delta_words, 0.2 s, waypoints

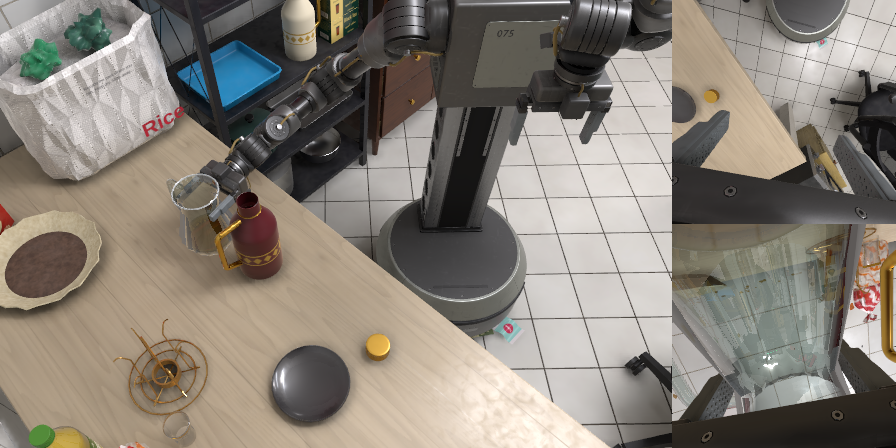R -347 1010 812, -57 5 -82, 82 0 -57, 94. L 352 649 667, 0 100 0, 100 0 1, 110. Camera 1151, -1 80 60, 100 1 0

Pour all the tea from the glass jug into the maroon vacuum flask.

R left 1 away 1 tipaway 0 close 10 L right 0
